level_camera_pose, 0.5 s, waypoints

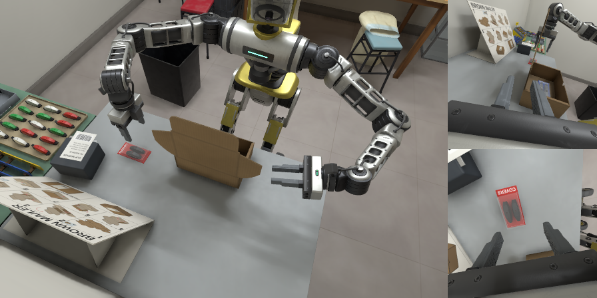R -285 710 558, 1 100 0, 36 0 93, 72. L 160 651 357, -97 19 17, 17 -1 99, 30. Base. Camera 1630, 2 83 56, 100 -2 0
R429677390501600500536500593072 L540663339403519517517499599030 B500500500

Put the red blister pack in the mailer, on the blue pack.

R422691385500600499536501593072
